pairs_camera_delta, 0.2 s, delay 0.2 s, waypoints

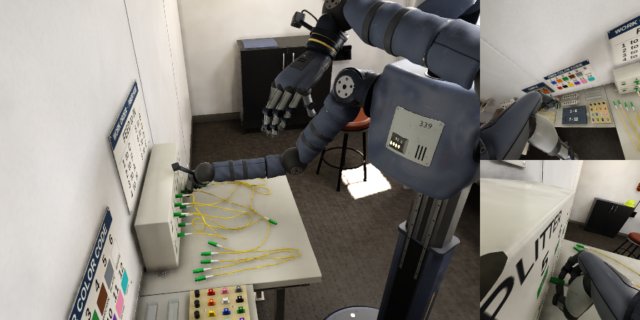R -214 130 1412, -40 76 51, -3 -57 82, 1, tips 16 35 107, 18 57 108, 6 45 62, -10 43 56, -22 42 51. L 102 -83 722, 5 85 53, 84 -32 44, 96, tips 15 12 123, 21 -106 124, 4 -106 125, -13 -107 122, -28 -104 102. Base. Camera 1787, -5 -85 -53

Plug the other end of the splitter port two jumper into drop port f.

R: position x=+12 y=+3 z=+2 rotation rx=-1.8 ry=-2.1 rz=-1.8 grip=+5 thumb thumb_x=+0 thumb_y=-2 thumb_z=+0 index index_x=+0 index_y=+4 index_z=+0 middle middle_x=+0 middle_y=-1 middle_z=+5 ring ring_x=+0 ring_y=-2 ring_z=+3 little little_x=+1 little_y=-2 little_z=+2 | L: position x=+1 y=+0 z=+0 | base forward=+0 left=+0 turn_left=+0.0
